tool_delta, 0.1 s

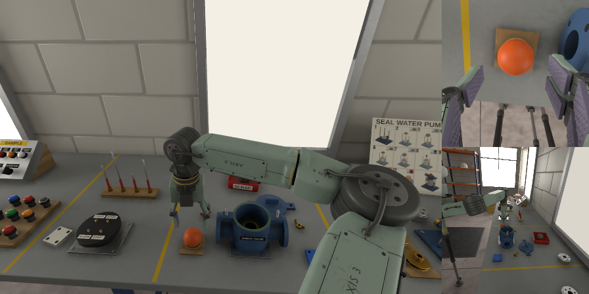R -86 462 405, 0 100 0, 100 0 6, 70. Base. Camera 1367, 0 48 88, 100 0 0

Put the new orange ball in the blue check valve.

R500500505
